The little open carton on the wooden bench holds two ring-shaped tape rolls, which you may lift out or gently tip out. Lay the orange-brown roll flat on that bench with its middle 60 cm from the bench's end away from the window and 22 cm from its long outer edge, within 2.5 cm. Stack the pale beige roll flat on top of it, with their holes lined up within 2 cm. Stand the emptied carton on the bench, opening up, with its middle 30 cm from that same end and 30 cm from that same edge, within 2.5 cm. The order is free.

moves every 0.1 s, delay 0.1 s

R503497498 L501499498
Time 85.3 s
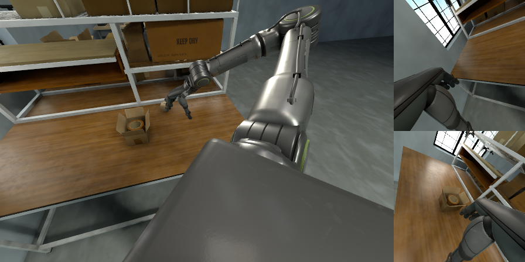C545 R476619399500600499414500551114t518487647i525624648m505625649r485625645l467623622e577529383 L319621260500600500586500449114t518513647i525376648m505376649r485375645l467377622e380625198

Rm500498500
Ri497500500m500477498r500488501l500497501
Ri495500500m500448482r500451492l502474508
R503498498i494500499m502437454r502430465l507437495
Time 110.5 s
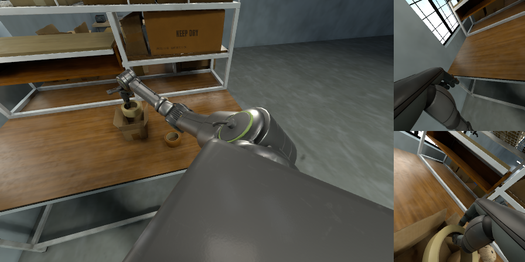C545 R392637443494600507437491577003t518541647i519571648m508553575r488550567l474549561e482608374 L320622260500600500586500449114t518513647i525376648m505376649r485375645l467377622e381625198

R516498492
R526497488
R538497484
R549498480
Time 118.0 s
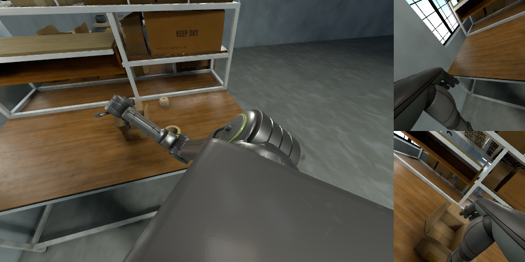C545 R400638413491597524466474591114t518487647i525623649m505624649r485625645l467621623e485634351 L320622260500600500586500449114t518513647i525376648m505376649r485375645l467377622e381625198

R500505499t500511501i500493500m500493499r500493500l501492504
R501512500t500512501i500491500m500490500r500491500l501491504
R501521501500499500500t500511500i500493499m500490501r500490500l500492503
R501528501t499511500i500493499m500490500r500490500l500492503
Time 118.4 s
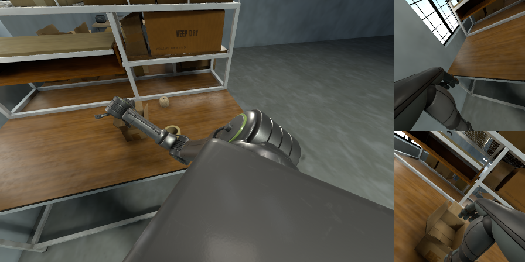C545 R400641414491597524466474591097t518499648i525613650m505616649r486617645l467613627e486635351 L320622260500600500586500449114t518513647i525376648m505376649r485375645l467377622e381625198

R501532501t499511500i500492500m500489500r500489500l500492502
R501529500t500511500i500490500m500489500r500489500l500491501
R501525499t500510500i500489500m500489500r500489500l500490500
R501521499t500509500i500489500m500489500r500490500l500490500
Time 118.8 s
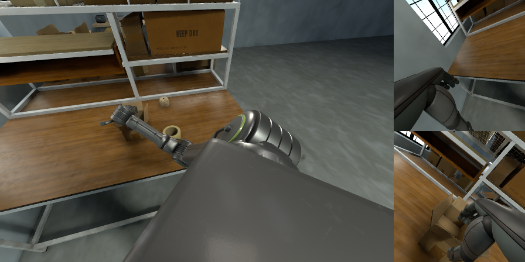C545 R400652414491597524466474590071t518513648i525602649m505602649r486602645l467601630e488638348 L320622260500600500586500449114t518513647i525376648m505376649r485375645l467377622e381625198

R501518499t500509500i500490500m500489500r500490500l500490500
R501517499t500508500i500490500m500489500r499489500l500490500
R501517499t500509500i500489500m500490500r499489500l500490500
R501518499t500510500i500489500m500490500r500489500l500495500
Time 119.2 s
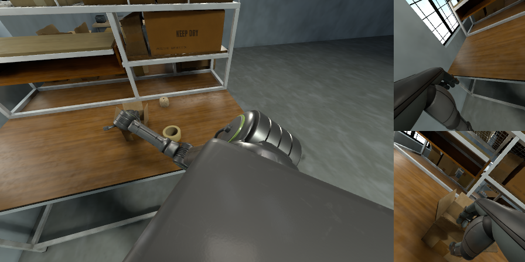C545 R400659414491597524466474590046t518524648i525588649m505588649r485589645l467588630e490640345 L320622260500600500586500449114t518513647i525376648m505376649r485375645l467377622e381625198

R501518499t500509500i500494500m500495500r500494500l500495500
R501516498t500504500i500494500m500495500r500494500l500496500
R501513498t500500499i500498500m500499500
R501509499t500505498i500496499m500497499
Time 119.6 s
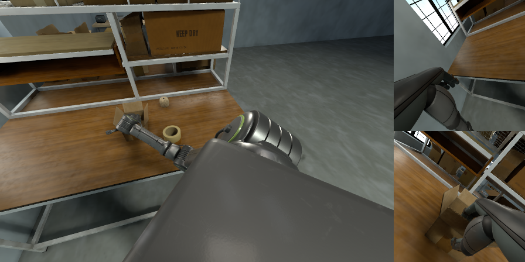C545 R400665414491597524466474590028t518533648i525578650m505579649r485579645l467581630e491642343 L320622260500600500586500449114t518513647i525376648m505376649r485375645l467377622e381625198

R501504499t500501500i500499500m500498500
Rt500502500i500498500m500499500
Rt501506499i500495499m500498500
Rt500501500i500497500m500498500r500496500l500497500
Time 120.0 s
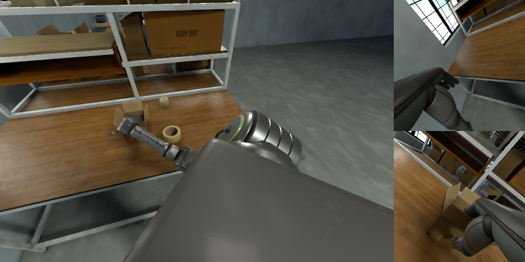C545 R400667414491597524466474590024t518535648i525576649m505578649r485578645l467580630e491643342 L320622260500600500586500449114t518513647i525376648m505376649r485375645l467377622e381625198

Rt500502501i500496500m500495500r500494500l500495500
Rt499501501i500497500r500494500l500495500
Rt500503500i500495500m500495500r500494500l500495500
Rt500505500i500496500m500495500r500494500l500495500
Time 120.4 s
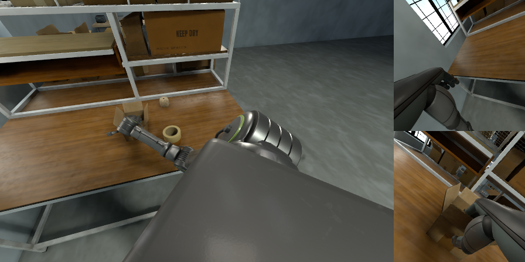C545 R400667414491597524466474590016t518538648i525571649m505573649r485571645l467575630e491643342 L320622260500600500586500449114t518513647i525376648m505376649r485375645l467377622e381625198

Ri500496500m500495500r500494499l500495500
Rt500504500i500495500m500495500r500494499l501495500
Rt500505500m500495500r500495500l501495500
Ri500495500m500495500l500495500
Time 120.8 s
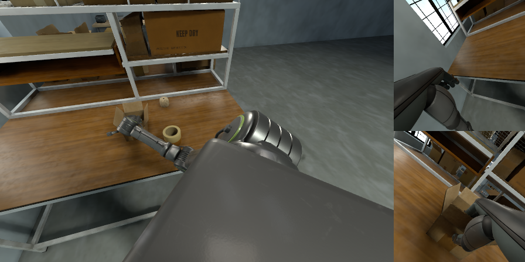C545 R400667414491597524466474590005t518543648i525565649m505566649r485564644l467569630e491643342 L320622260500600500586500449114t518513647i525376648m505376649r485375645l467377622e381625198

Ri500497500m500495500l500496500
Rt500505498i500497498m500500499r500497500l500496500
Rt501511496i499494497m500500498
Rt502516494i499492496m500499498
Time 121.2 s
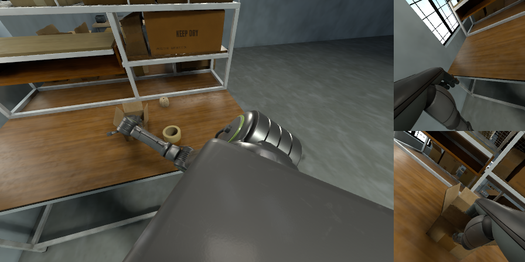C545 R400667414491597524466474590000t518545648i525564649m505563649r485561645l467563630e491643342 L320622260500600500586500449114t518513647i525376648m505376649r485375645l467377622e381625198

Rm500498499r501497499
Rt501514495i499491497m500497499r501496498l500499500
hold
hold
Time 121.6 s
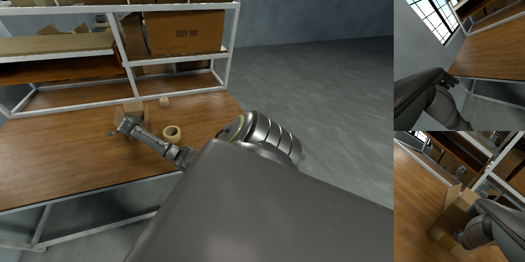C545 R400667414491597524466474590000t518547647i525564649m505563648r485560645l467562630e491643342 L320622260500600500586500449114t518513647i525376648m505376649r485375645l467377622e381625198

Ri500490496
hold
hold
R501495500
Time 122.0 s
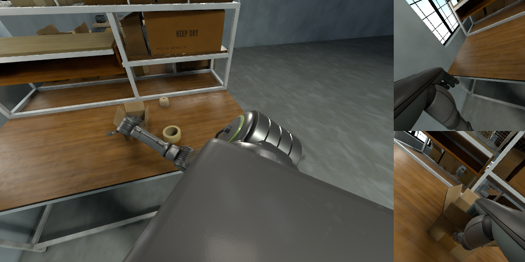C545 R400667414491597524466474590000t518547647i525564649m505562648r485559645l467561630e491643342 L320622260500600500586500449114t518513647i525376648m505376649r485375645l467377622e381625198

R501489500
R500479501
R500470501
R501463501
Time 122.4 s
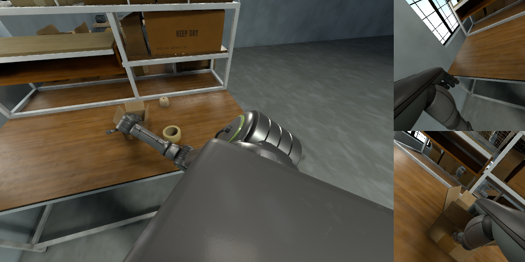C545 R400663414491597524466474590000t519547647i525564649m505562648r485559645l467561630e491642343 L320622260500600500586500449114t518513647i525376648m505376649r485375645l467377622e381625198

R503458501
R506453501
R507448501
R507450500
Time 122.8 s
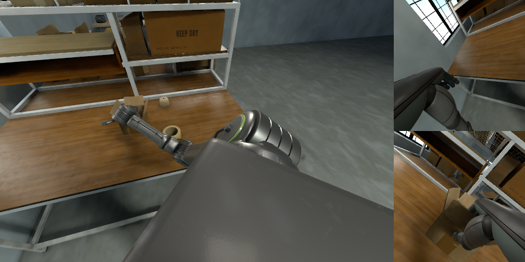C545 R401648415491597524466474590000t519547647i525564649m505562648r485559645l467561630e489638348 L320622260500600500586500449114t518513647i525376648m505376649r485375645l467377622e381625198

R506457500
R505470499
R503479499
R502490499
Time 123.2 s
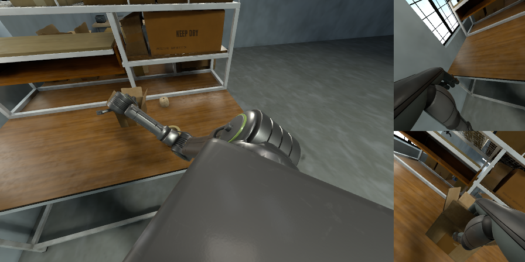C545 R402635415491597524466474590000t519547647i525564649m505562648r485559645l467561630e488633354 L320622260500600500586500449114t518513647i525376648m505376649r485375645l467377622e381625198

R501494499
hold
hold
hold
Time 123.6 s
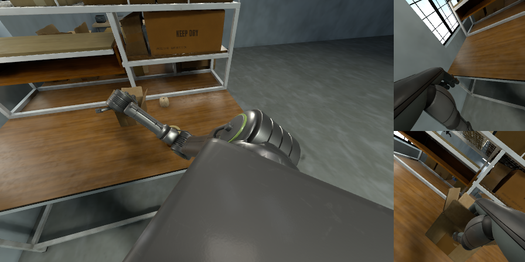C545 R403633415491597524465474590000t519547647i525564649m505562648r485559645l467561630e487632355 L320622260500600500586500449114t518513647i525376648m505376649r485375645l467377622e381625198

R506498500
R512498500
R524499501
R535499502500501501500
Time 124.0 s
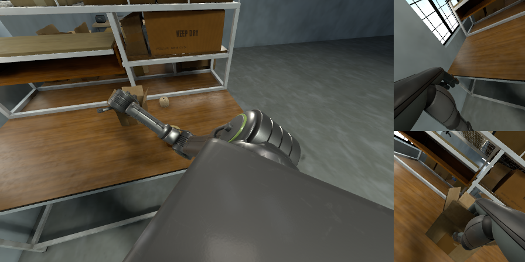C545 R405633415491597524466474590000t519547647i525564649m505562648r485559645l467561630e489632356 L320622260500600500586500449114t518513647i525376648m505376649r485375645l467377622e381625198

R548499503500502501500t500513495i499489496r500498499
R558498504
R565499504500502500500
R568499504
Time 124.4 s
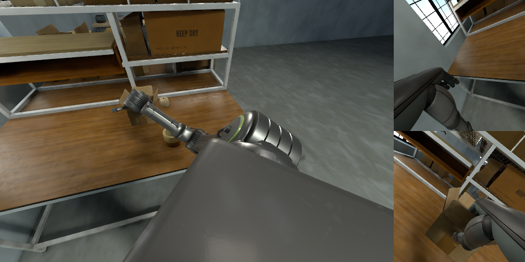C545 R422633416490596524467474591000t519547647i525564649m505562648r485559645l467561630e503634360 L320622260500600500586500449114t518513647i525376648m505376649r485375645l467377622e381625198

R569499504500502499500
R569498504500502499500
R569498504500502500500
R569498504500502500500
